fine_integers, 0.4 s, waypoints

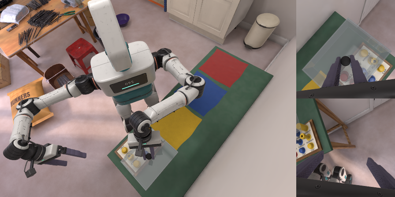R 410 -396 910, 19 35 -92, -6 -93 -37, 128. L 528 -26 952, 34 -8 -94, -25 -97 0, 27. Base. Camera 624 16 1702, -45 6 -89, 32 94 -10
40986,-39613,90992,-27561,1393,-2540,12800,52816,-2574,95193,30281,-3871,5467,2685,0,0,0

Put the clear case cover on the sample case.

40978,-39612,90987,-27562,1393,-2549,12800,45267,-6756,94895,30276,-3893,5422,7,-13,-5,0
